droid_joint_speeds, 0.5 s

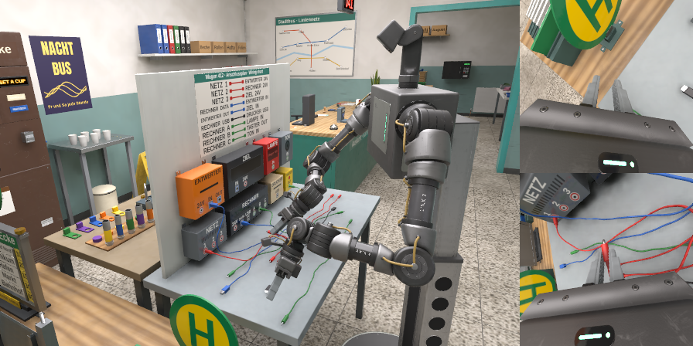R joints 42 12 -92 97 14 -85 115, 512 -9 951, 68 -1 -73, -44 -80 -41, 11. L joints 7 30 -15 108 -22 -86 36, 510 388 954, 45 35 -82, -1 -92 -40, 24. Torso joints 934. Base. Camera 463 1253 1622, 8 -95 -32, -100 -7 -3

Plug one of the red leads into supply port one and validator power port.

[0.03, -0.05, 0.13, -0.06, -0.05, 0.00, -0.10, 1.00, -0.09, 0.04, -0.03, 0.11, 0.05, -0.06, 0.08, 0.78, 0.000, 0.000, 0.000, -0.002]
